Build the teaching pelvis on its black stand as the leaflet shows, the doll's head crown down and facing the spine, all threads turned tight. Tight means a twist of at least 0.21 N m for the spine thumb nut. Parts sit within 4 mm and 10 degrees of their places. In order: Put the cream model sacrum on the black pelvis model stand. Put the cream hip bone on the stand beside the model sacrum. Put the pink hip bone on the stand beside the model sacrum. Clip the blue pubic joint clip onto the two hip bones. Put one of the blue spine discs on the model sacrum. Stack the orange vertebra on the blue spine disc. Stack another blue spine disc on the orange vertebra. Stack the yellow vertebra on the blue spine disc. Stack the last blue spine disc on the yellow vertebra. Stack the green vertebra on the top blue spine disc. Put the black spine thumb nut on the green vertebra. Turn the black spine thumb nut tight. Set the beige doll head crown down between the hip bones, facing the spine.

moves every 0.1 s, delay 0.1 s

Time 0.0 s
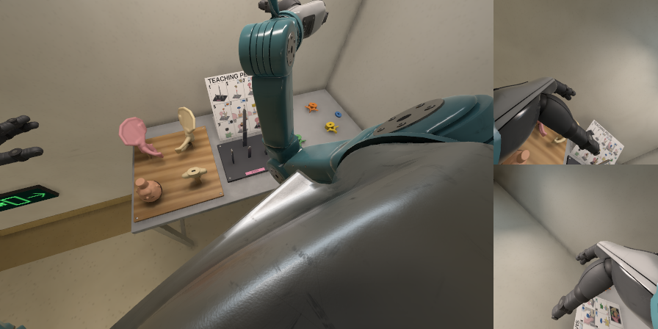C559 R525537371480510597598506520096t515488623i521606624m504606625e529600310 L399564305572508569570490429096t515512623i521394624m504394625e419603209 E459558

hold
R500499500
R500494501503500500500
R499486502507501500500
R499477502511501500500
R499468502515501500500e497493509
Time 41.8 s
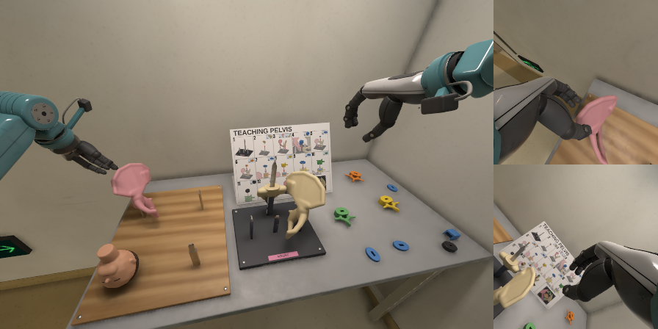C535 R563541340501595531469471590033t515523624i524570625m507570625e626537271 L396580359549585520584460463050t515486624i524421625m507421625e392556272 E490535

L502520501504487495500
L502515500503490496500
R500500500 L502509500502494497500
hold
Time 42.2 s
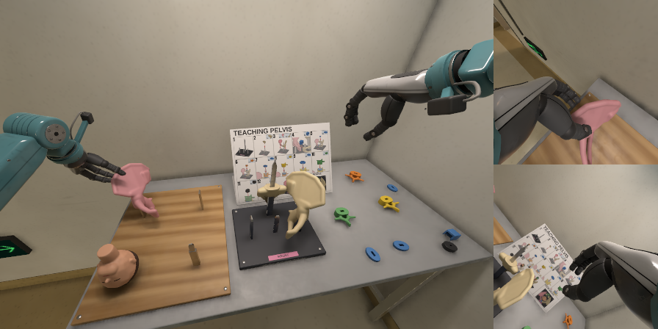C535 R563540339501594534466469589033t515523624i524570625m507570625e627537270 L396589361551579535586454480050t515486624i524421625m507421625e391563269 E490535

hold
L500500500
hold
L502503501t500494500i500506500m500506500
L504507504499501500500t500489500i500511500m500511500
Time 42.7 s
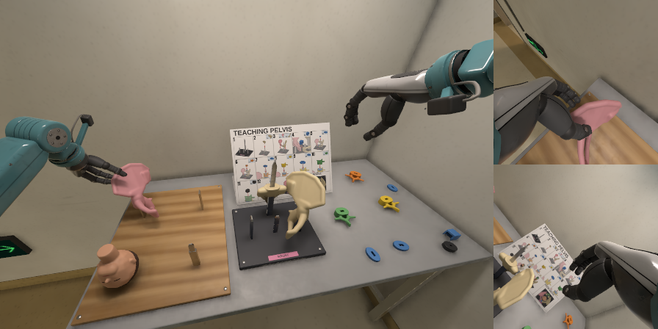C535 R563540339501594533466469589033t515523624i524570625m507570625e627537270 L397590361551578537586453481050t515486624i524421625m507421625e391564269 E490535

L507511506499501499500t500488500i500512500m500512500
L509514507t500495499i500502499m500502499
L509514507t501483496i499508498m499508497
L508511506t500498500i500502500m500502500
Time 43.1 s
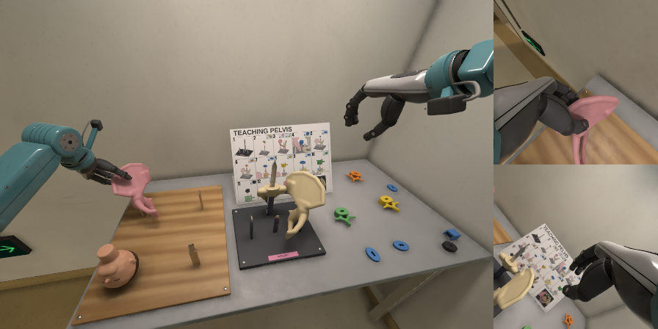C535 R563540339501594533466469589033t515523624i524570625m507570625e627537270 L399594363552578536585452481028t515475624i524432625m507432625e394566270 E490535

L505507503t500493499i500504500m500505500
Lt502483494i499510497m500510497
L500501500t500504501i500499501m500499501
hold
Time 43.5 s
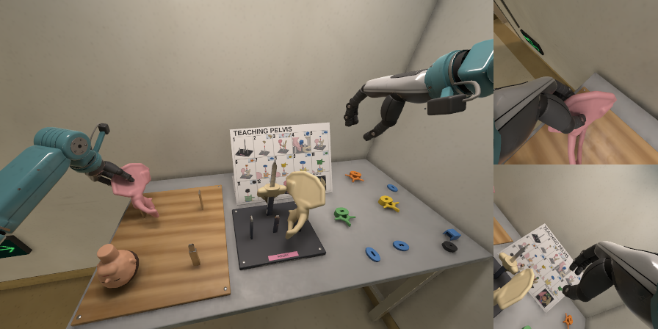C535 R563540339501594533466469589033t515523624i524570625m507570625e627537270 L402597365552578536585452481012t516464622i523437624m506438624e395567271 E490535

Lt499512503i501494502m500494502
Lt499506501i501498500
Lt500495501i500506500m500505500
Lt500494500i500506500m500505500
